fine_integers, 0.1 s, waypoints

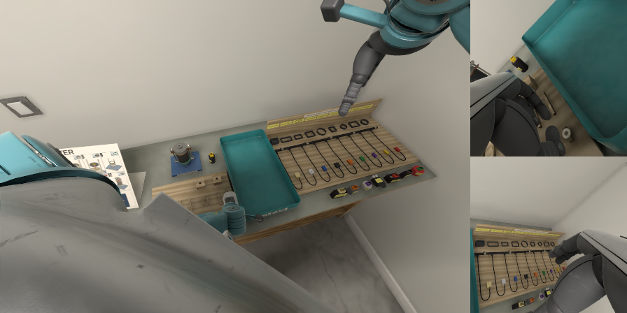R 458 22 577, 0 0 -100, 100 0 0, 96, tips 15 -12 123, 21 106 124, 4 106 125. L 309 209 50, 2 1 -100, -68 -73 -3, 4, tips 18 -33 107, 18 -61 108, 7 -43 74. Base. Camera 76 41 781, 51 33 -79, 55 -84 0
45838,2193,57696,-22216,-22208,1,9600,1501,-1199,12308,2122,10562,12426,404,10632,12533,30850,20883,4983,-29058,11352,-279,398,1775,-3307,10651,1816,-6087,10759,652,-4322,7397,0,0,0

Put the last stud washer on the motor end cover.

45880,2196,57654,-22217,-22207,2,9600,1500,-1198,12309,2123,10560,12426,403,10630,12534,30854,20890,2965,-29033,11470,-237,360,1780,-3318,10686,1812,-6091,10753,565,-4320,7393,-7,8,-4
